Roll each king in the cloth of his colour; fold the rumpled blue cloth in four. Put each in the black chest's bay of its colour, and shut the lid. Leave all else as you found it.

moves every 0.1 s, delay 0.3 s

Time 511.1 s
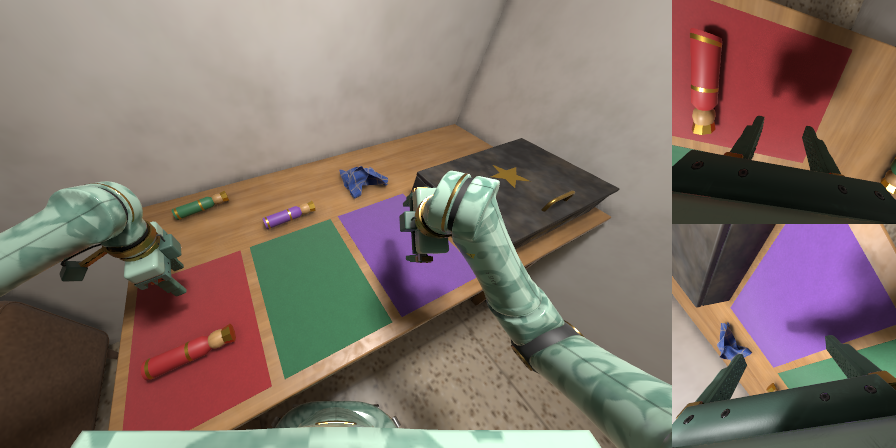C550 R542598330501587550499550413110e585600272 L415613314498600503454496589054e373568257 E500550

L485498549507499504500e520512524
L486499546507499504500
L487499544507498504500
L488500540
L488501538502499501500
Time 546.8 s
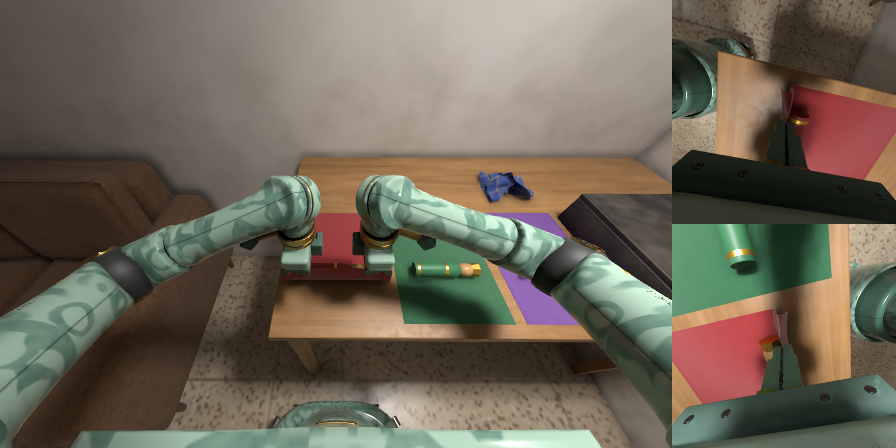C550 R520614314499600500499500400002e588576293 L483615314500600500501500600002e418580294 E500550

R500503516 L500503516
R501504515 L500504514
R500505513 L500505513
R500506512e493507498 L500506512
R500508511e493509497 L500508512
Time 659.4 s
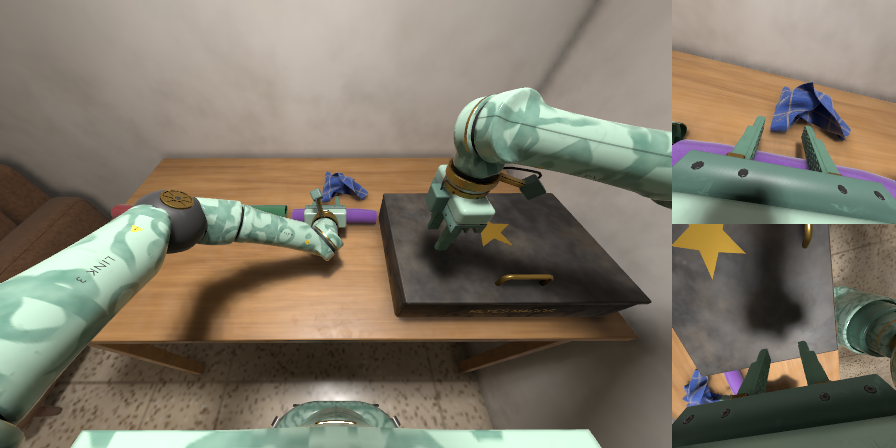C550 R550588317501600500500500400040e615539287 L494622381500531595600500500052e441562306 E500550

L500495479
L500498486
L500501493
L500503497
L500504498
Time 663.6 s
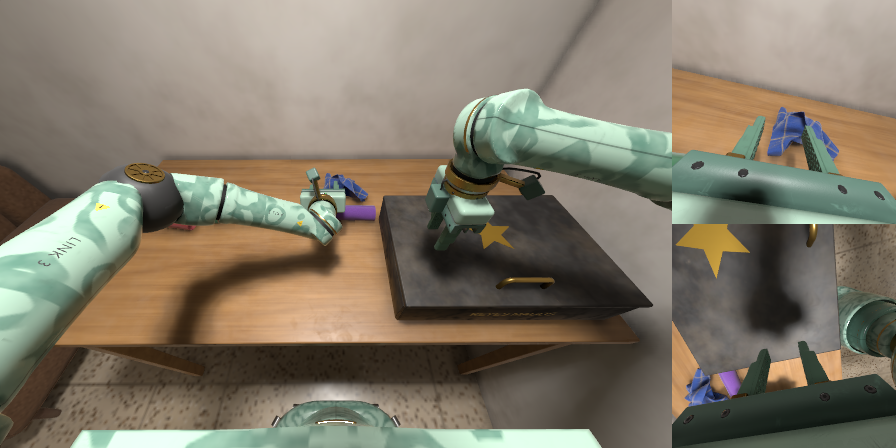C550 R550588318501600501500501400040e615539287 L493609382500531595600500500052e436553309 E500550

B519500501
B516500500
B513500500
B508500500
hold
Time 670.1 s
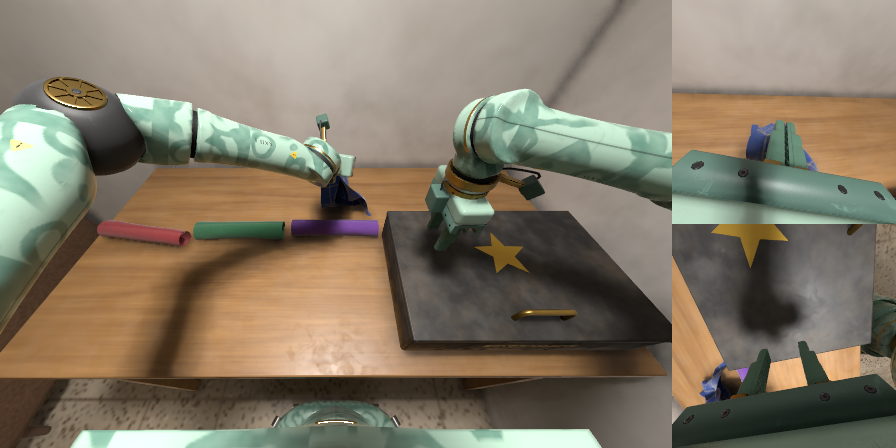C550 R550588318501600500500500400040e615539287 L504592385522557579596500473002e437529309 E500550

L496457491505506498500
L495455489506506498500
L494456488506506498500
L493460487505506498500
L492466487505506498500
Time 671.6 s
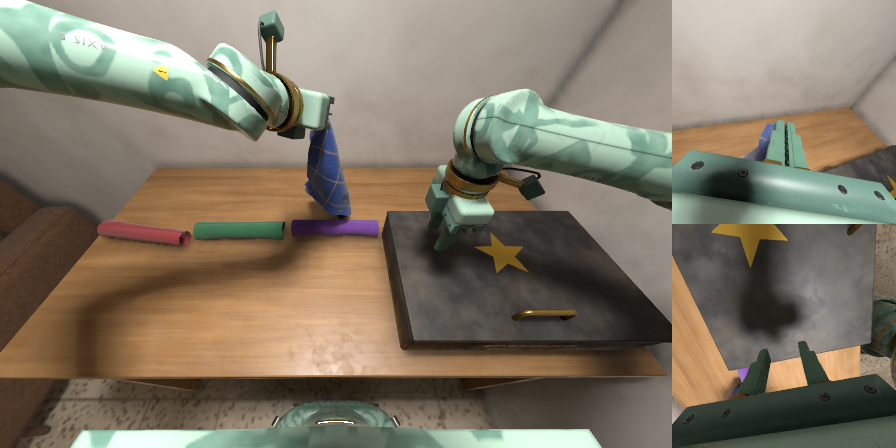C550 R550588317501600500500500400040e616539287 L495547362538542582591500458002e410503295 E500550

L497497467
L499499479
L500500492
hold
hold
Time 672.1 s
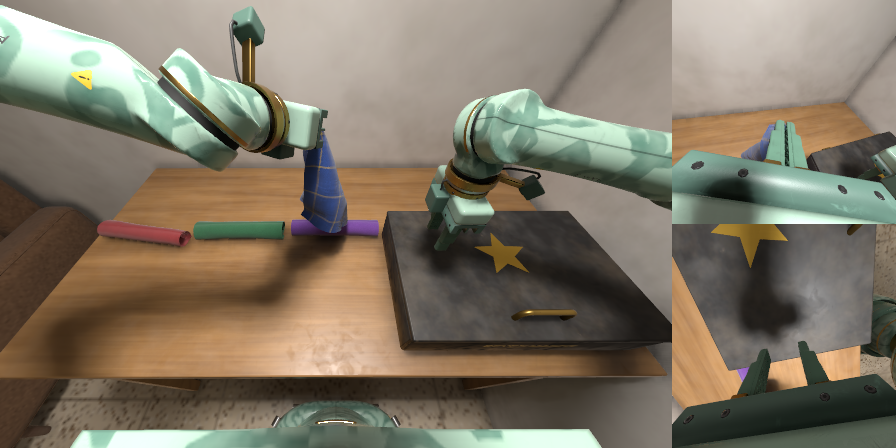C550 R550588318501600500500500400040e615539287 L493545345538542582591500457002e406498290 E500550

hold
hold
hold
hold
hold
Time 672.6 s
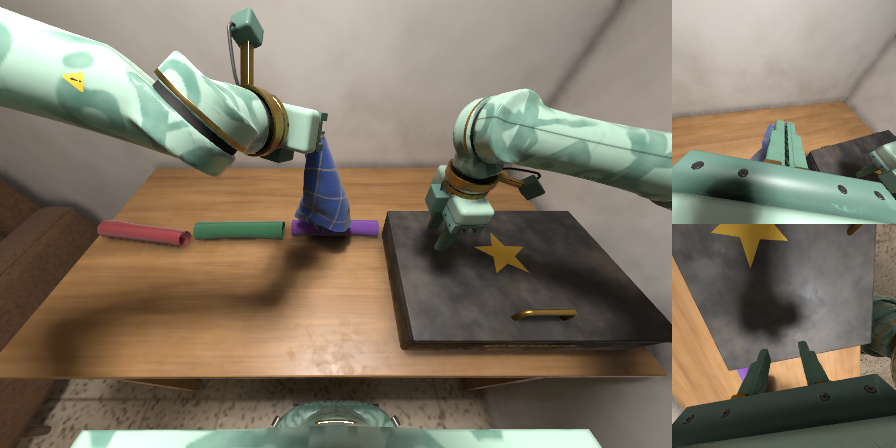C550 R550588318501600501500501400040e615539287 L493545344538543582591500458002e406497289 E500550

hold
hold
hold
hold
hold
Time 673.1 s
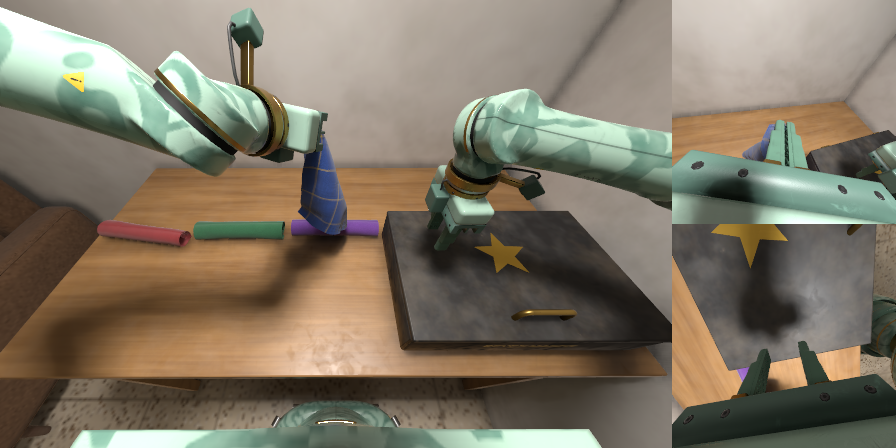C550 R550588318501600500500501400040e615539287 L493545344538543582591500458002e406497289 E500550

hold
hold
hold
hold
hold
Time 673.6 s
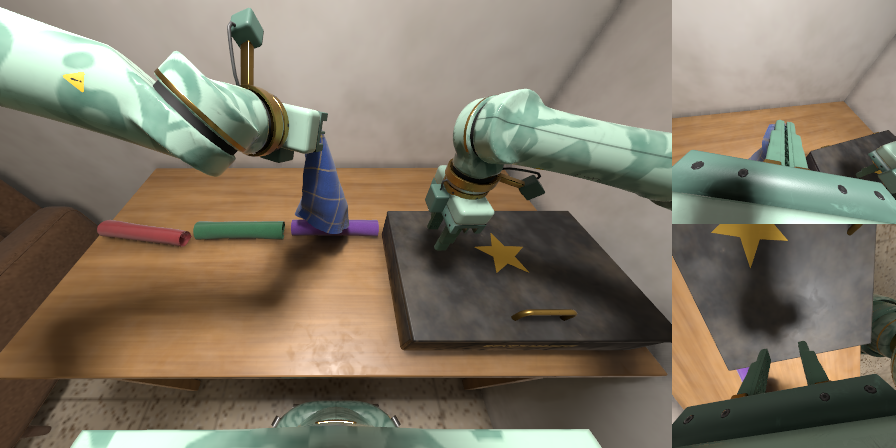C550 R550588318501600500500500400040e615539287 L493545344538543582591500458002e406497289 E500550

hold
hold
hold
hold
hold
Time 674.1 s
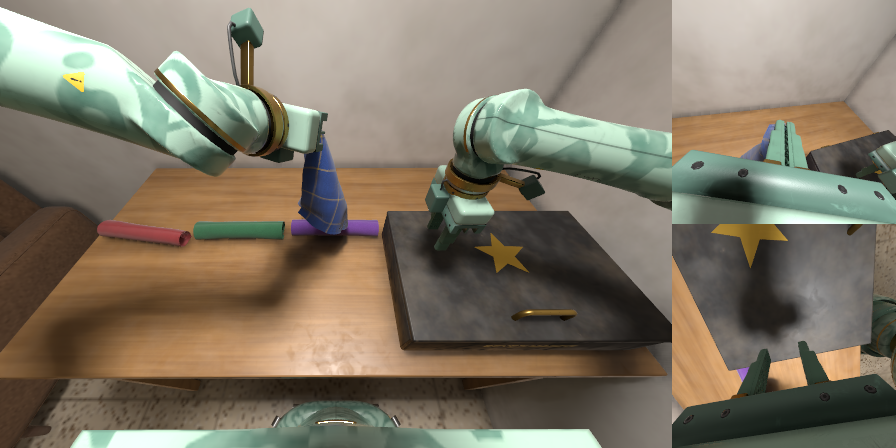C550 R550588318501600500500500400040e615539287 L493545344538543582591500458002e406497289 E500550

hold
hold
hold
hold
hold
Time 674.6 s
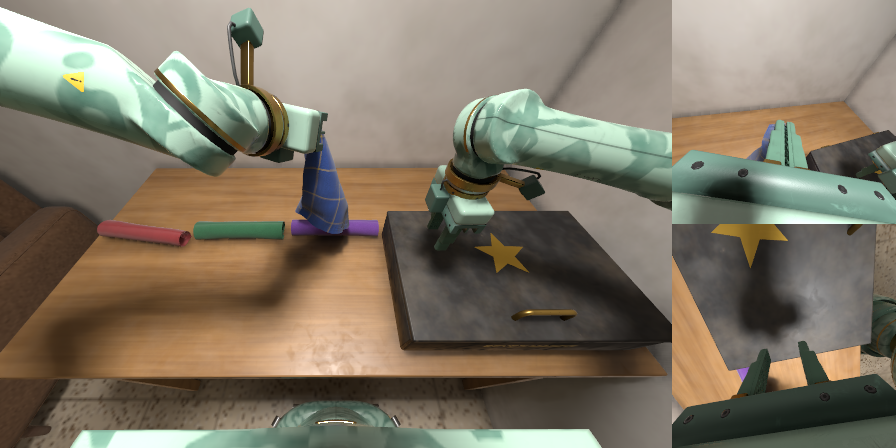C550 R550588318501600500500500400040e615539287 L493545344538543582591500458002e406497289 E500550

hold
hold
hold
hold
hold
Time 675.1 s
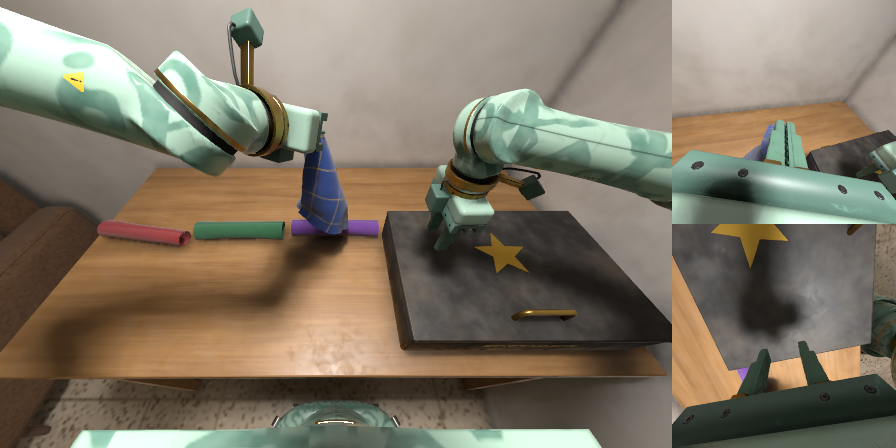C550 R550588318501600500500500400040e615539287 L493545344538543582591500458002e406497289 E500550

hold
hold
hold
hold
hold
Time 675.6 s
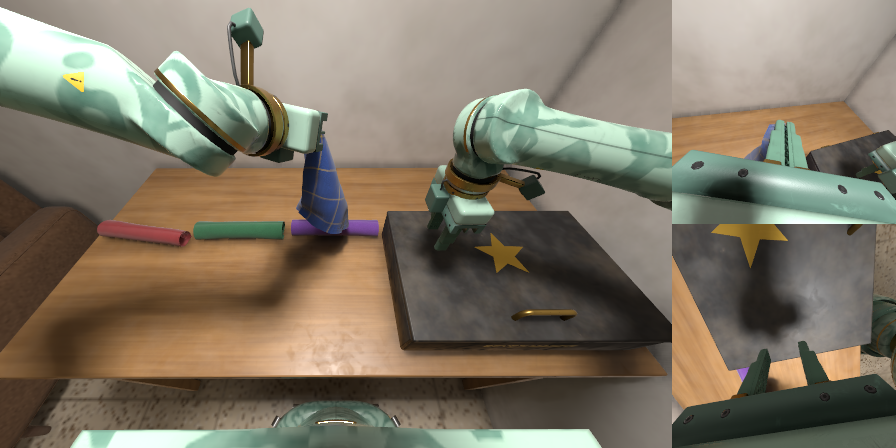C550 R550588318501600500500500400040e615539287 L493545344538543582591500458002e406497289 E500550

hold
hold
hold
hold
hold
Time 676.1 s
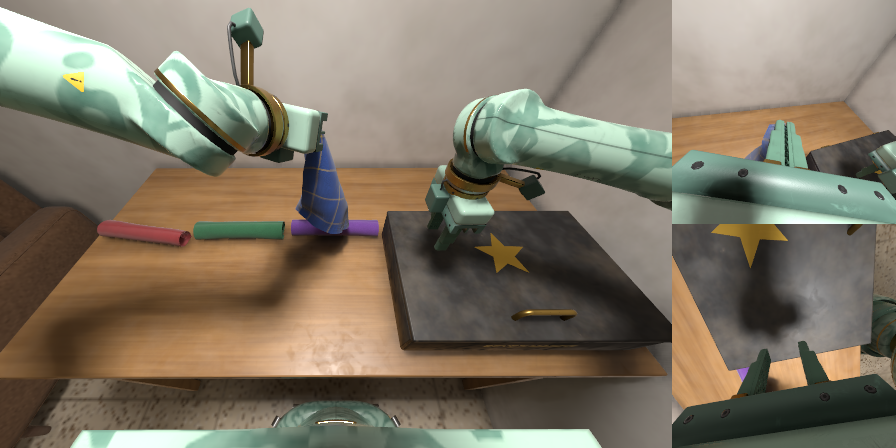C550 R550588318501600500500500400040e615539287 L493545344538543582591500458002e406497289 E500550

hold
hold
hold
B497505500
B491515500
L498499498501501499500 B484525500
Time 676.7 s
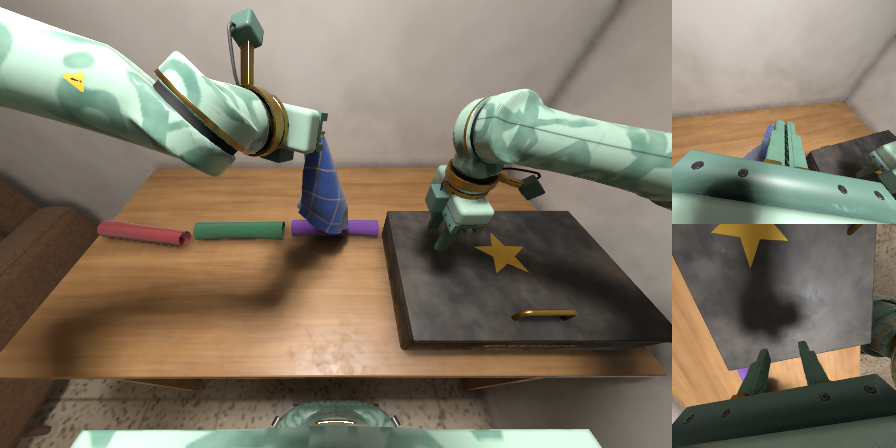C550 R550588318501600500500500400040e615539287 L493545344538543582591500458002e406497289 E500550

B478532501
B475536501
B475538501
B477535501
B481529501
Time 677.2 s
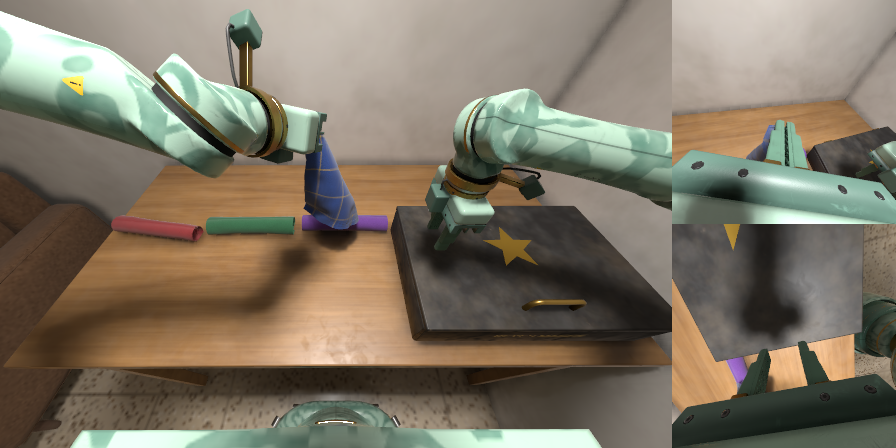C550 R550588317501600500500500400040e616539287 L493545344539542582590500457002e405498289 E500550

B487520500
B493511500
hold
hold
hold
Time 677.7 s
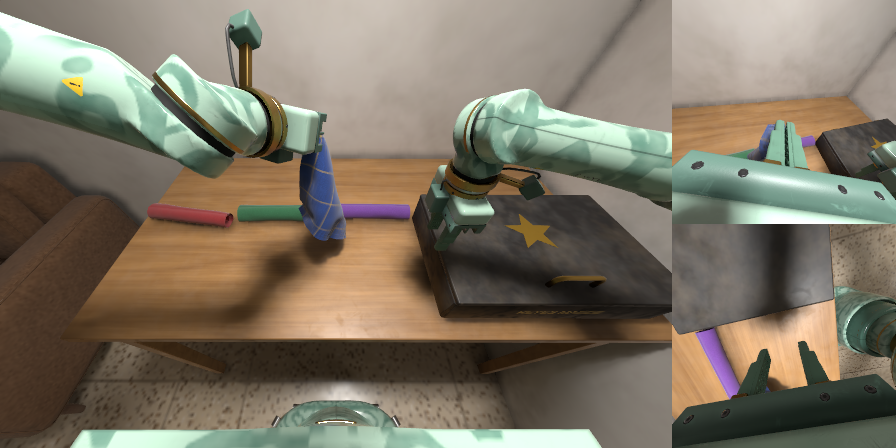C550 R551588318501600501500501400040e616539287 L494545344539542582590500457002e405498289 E500550

hold
hold
hold
L500499500
hold
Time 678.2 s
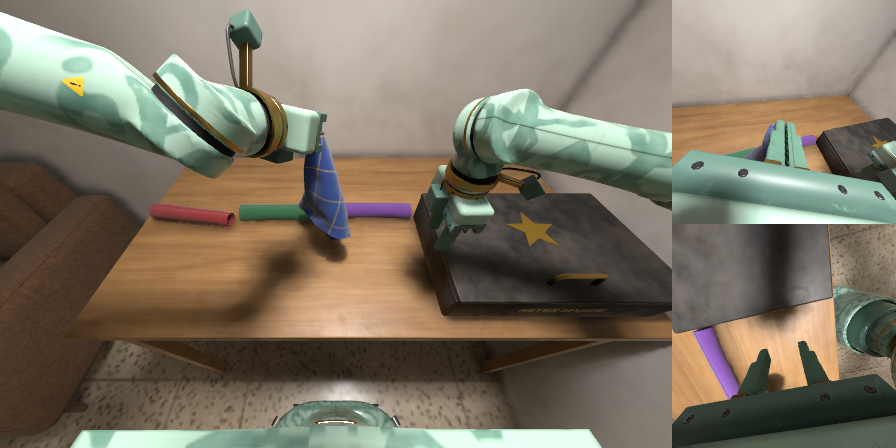C550 R550588318501600500500501400040e615539287 L493545344539542582590500457002e405498289 E500550

hold
hold
hold
hold
hold
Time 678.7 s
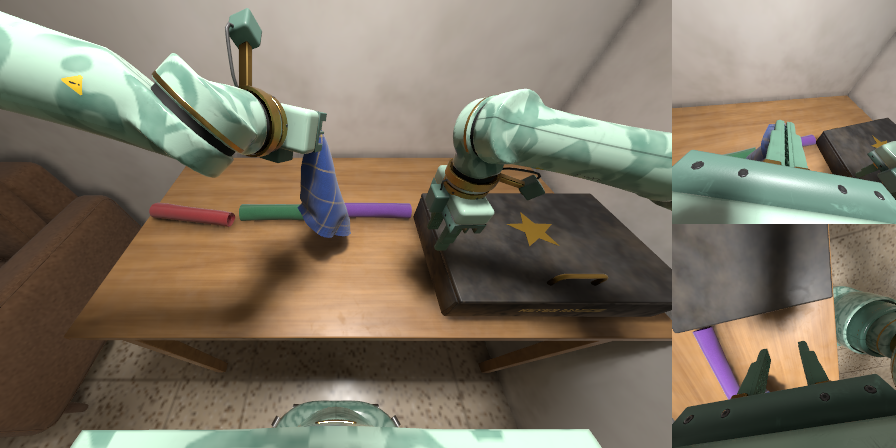C550 R550588318501600500500500400040e615539287 L493545345539542582590500457002e405498289 E500550

hold
hold
hold
hold
R496499501501502507520
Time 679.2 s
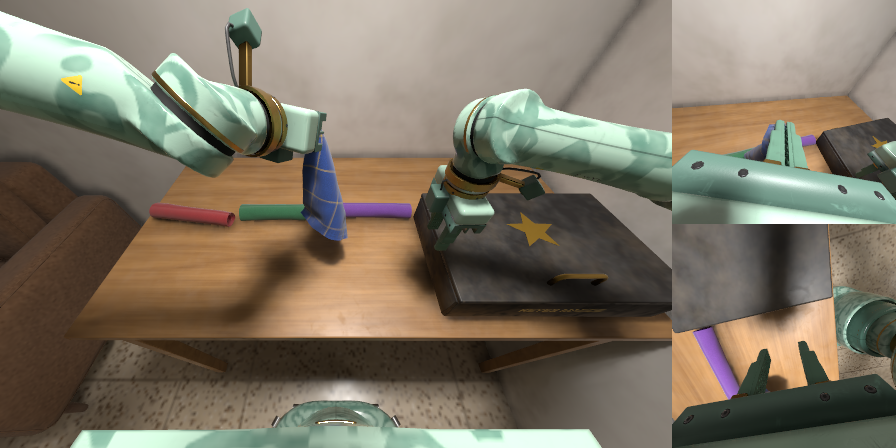C550 R550588318501600500500500400040e615539287 L493545345539542582590500457002e405498289 E500550

R492498503502503513500
R491498504503504516500
R491498504503504516500
R490498504503503516500
R490497505503503516500
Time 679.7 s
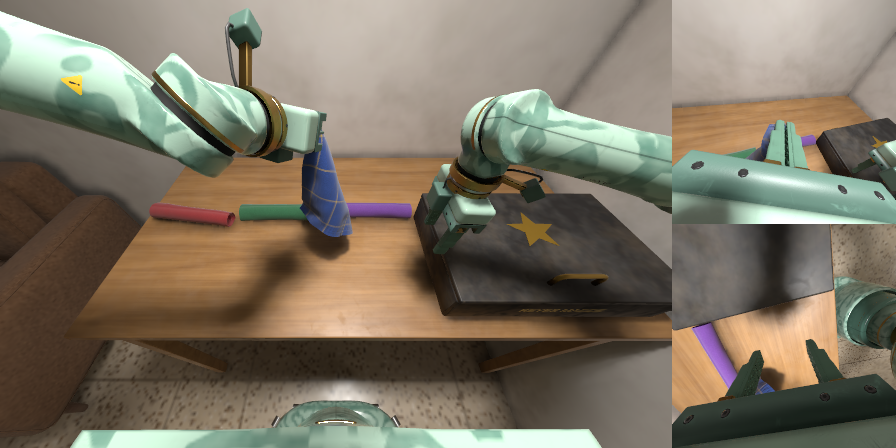C550 R549588318492600502497502400060e618541285 L493545345539542582590500457002e405498289 E500550

R491497505503504516500
R491497505503504516500
R491496504503504516500
R491496504503504516500
R491496505503504516500
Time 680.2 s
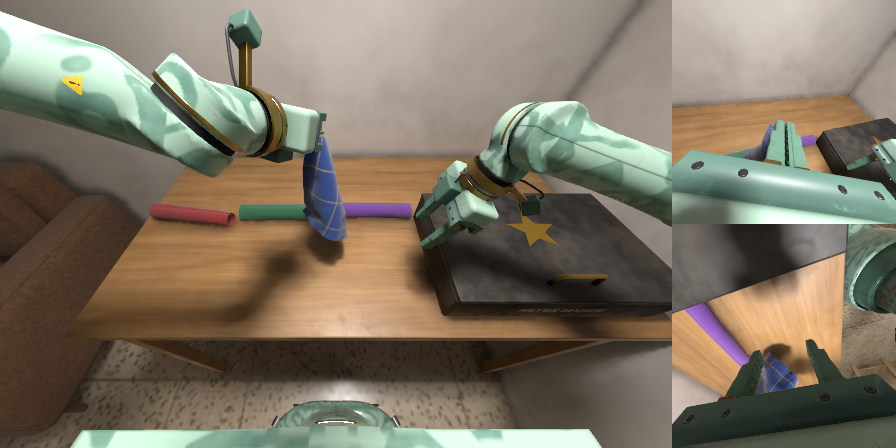C550 R544587321463593509489505401060e623548277 L493545345539542582590500457002e405498289 E500550

R492496505503503516500
R492496505503503517500
R492495504503504517500
R491495504503504516500
R492495504503504516500
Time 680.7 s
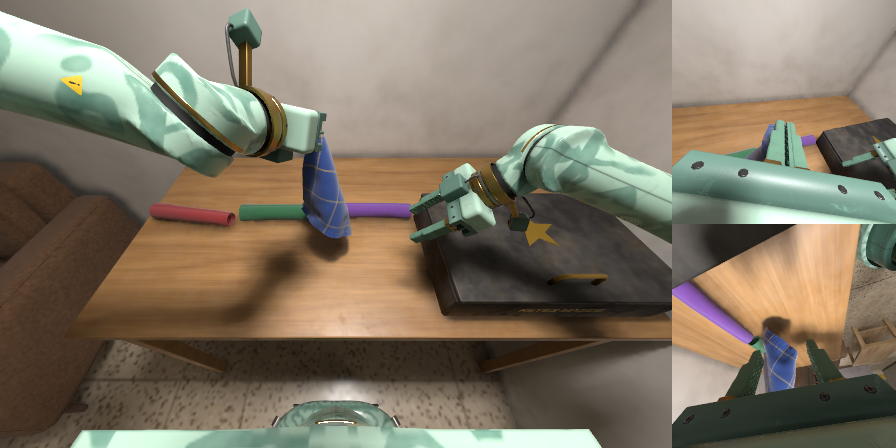C550 R539585324437576518480506402060e628554267 L493545345539542582590500457002e405498289 E500550

R492495505503503516500
R492495505503503516500
R492494505502504516500
R493494504502504516500
R493494504503504516500
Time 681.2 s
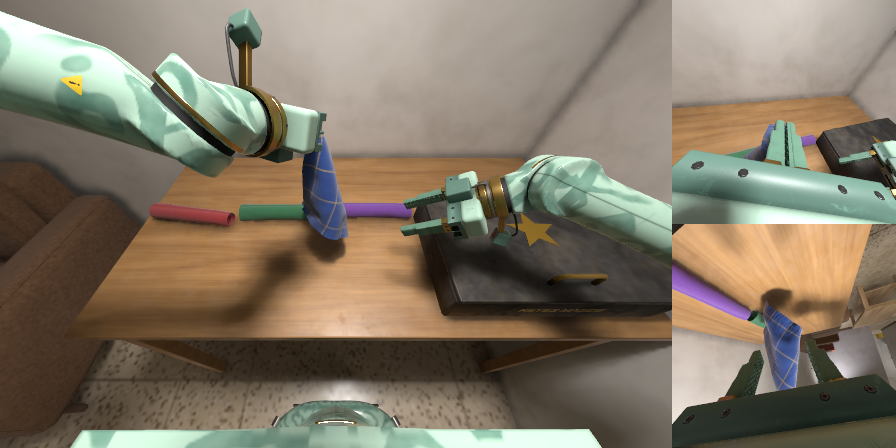C550 R535582327421555525473505404060e630558262 L493545345539542582590500457002e405498289 E500550

R494495504503504515500
R496497503502502510500
hold
hold
hold
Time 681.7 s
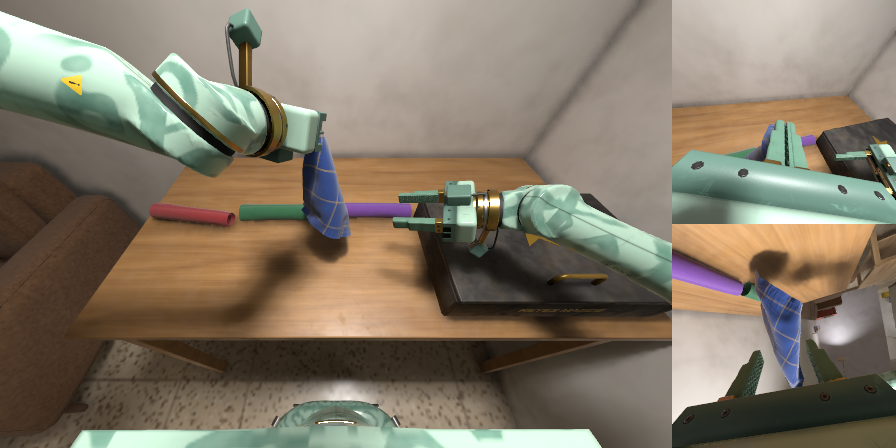C550 R531579329410529533465500406060e629565258 L493545345539542582590500457002e405498289 E500550

hold
R497503500 L500492499
R493506501 L500485499
R491507502 L500482499
R491508502 L500482500
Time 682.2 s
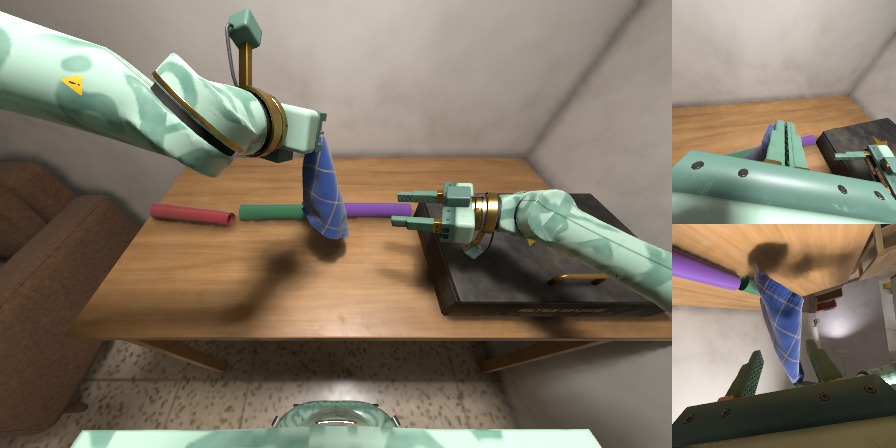C550 R530580330409526534465500406060e629567257 L493544344539542582590500457002e405497289 E500550

R492508502 L500482500
R492508501 L500482499
R492508501 L500481499
R492508502 L500482500
R492508502 L499482500
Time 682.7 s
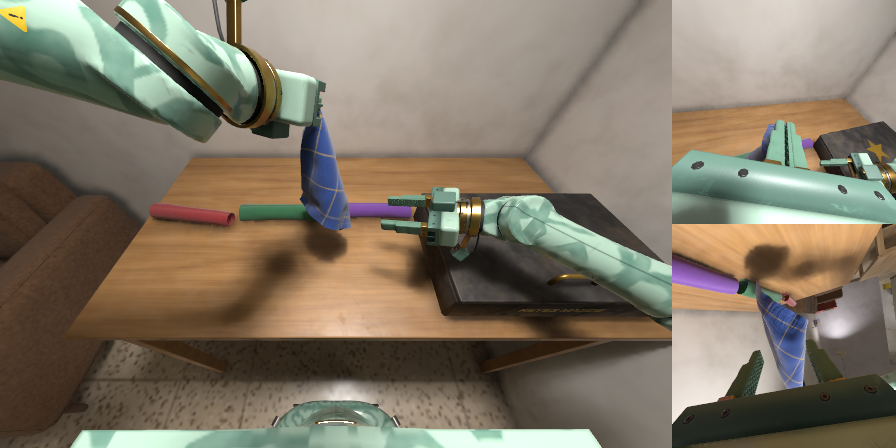C550 R526584331409526534465500406060e626571260 L493535344539542582590500457002e404492284 E500550

R492507502 L499483499
R495504500 L500489499
R499501500
hold
hold
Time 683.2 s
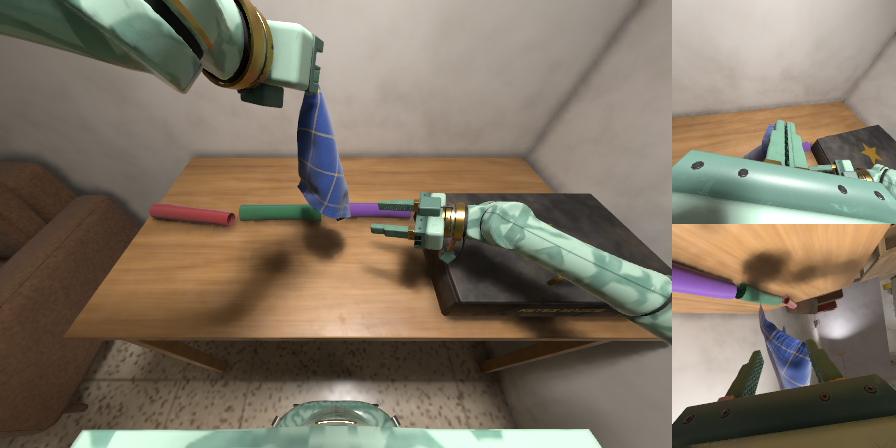C550 R522588332409526533465500406060e623574262 L493527344539542582590500457002e404489281 E500550

L500499499
hold
hold
hold
hold
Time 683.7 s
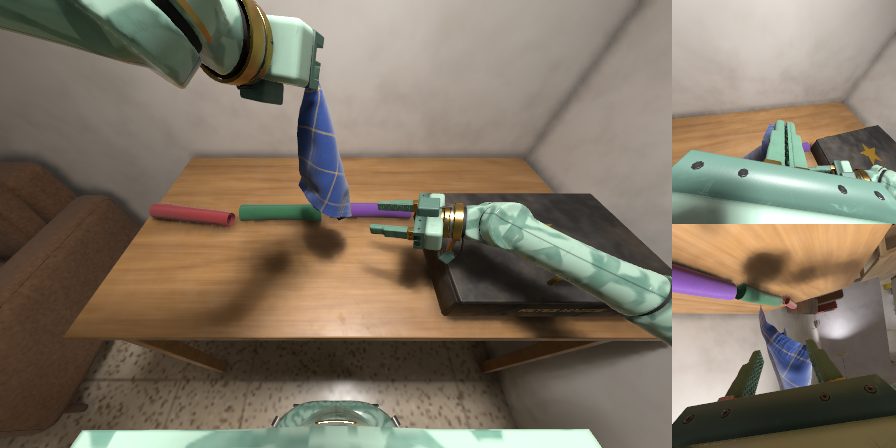C550 R522588332409526534465500406060e623574262 L493527344539542582590500457002e404489281 E500550

R499501501500501500492
R493512507499504498500
R486524514498508496495
R483528517498510495500
R484525516498510495500
R485521514497509495500
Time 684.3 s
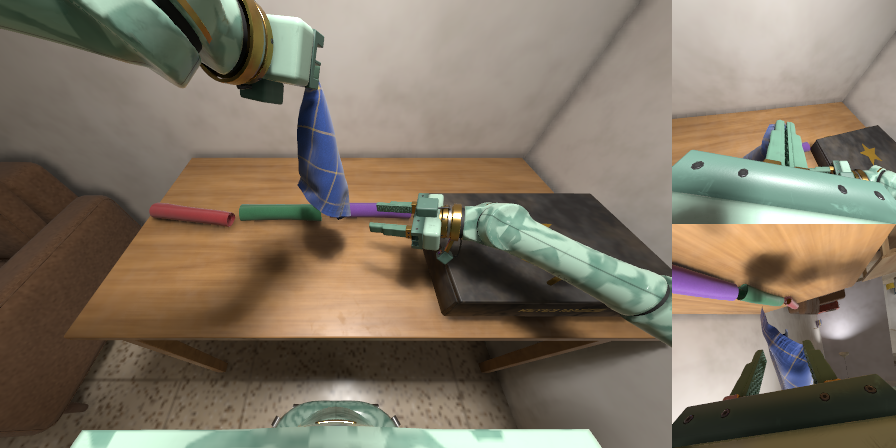C550 R521590334411527536463500407052e622574264 L493527344539542582590500457002e404489281 E500550

R486518513497509495500
R487514512499506496500
R486510511500503498500
R487508510
R487508508
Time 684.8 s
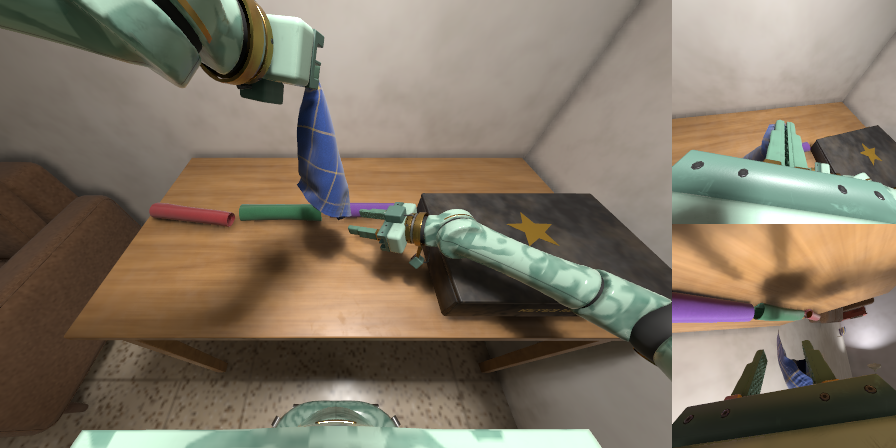C550 R512603342420536548448499414050e613581270 L493527344539542582590500457002e404489281 E500550

R487506507
R487505507
R489503506
R490502504
R494501502
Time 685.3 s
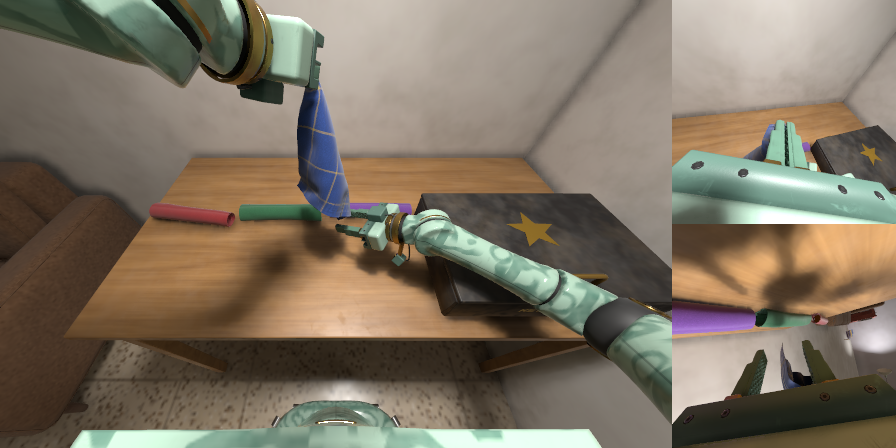C550 R505607347422538550446500416050e605586274 L493527344539542582590500457002e404489281 E500550

R498500501
R500499500
hold
R500499499500500500492
hold
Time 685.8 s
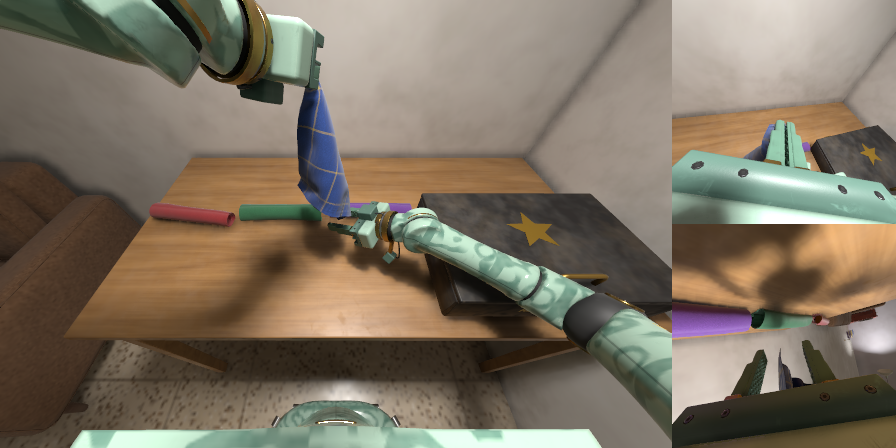C550 R501609350422538550446500416050e600588276 L493527344539542582590500457002e404489281 E500550

R500500500500500500492
R500500500500500500492
R500499500500500500492
R500499499500500500492
R500499499500500500492
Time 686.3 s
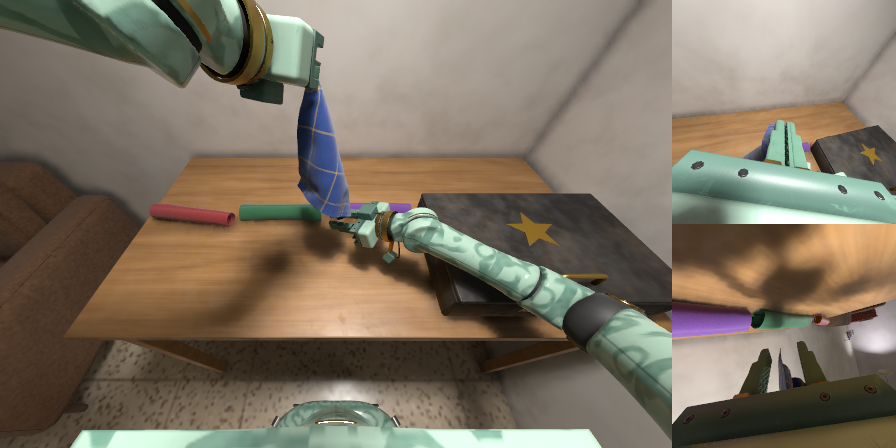C550 R501609350422538550446500416034e600588276 L493527344539542582590500457002e404489281 E500550

R500500499500500500492
R500500500500500500492
R500500500500500500492
R500499500500500500495
R500499499500500500496
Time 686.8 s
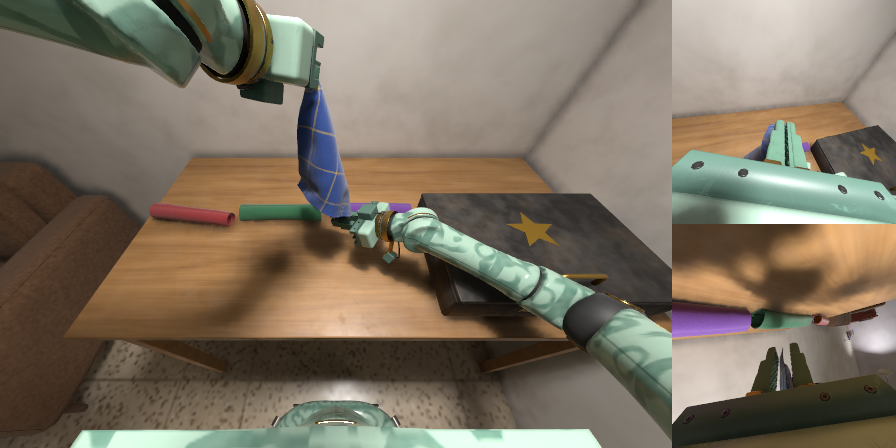C550 R501609349422538550446500416013e600588276 L493527344539542582590500457002e404489281 E500550

R500499499500500500497
hold
hold
R500500500500500500497
hold
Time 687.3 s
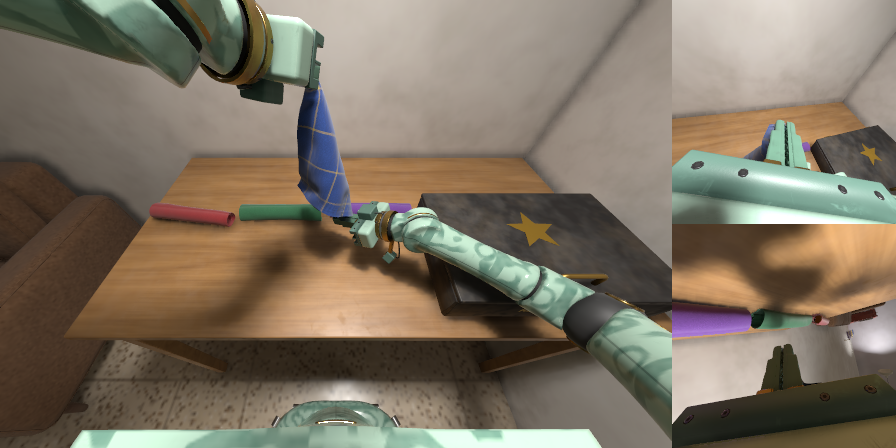C550 R501608349422538550446500416002e600588276 L493527344539542582590500457002e404489281 E500550

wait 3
R505491497499497497500 L498500499
R511483494497494493500 L495501500
R514479492495493490500 L493502500
R513479492495493490500 L493503499
R512478492495492490500e511467514 L492504499
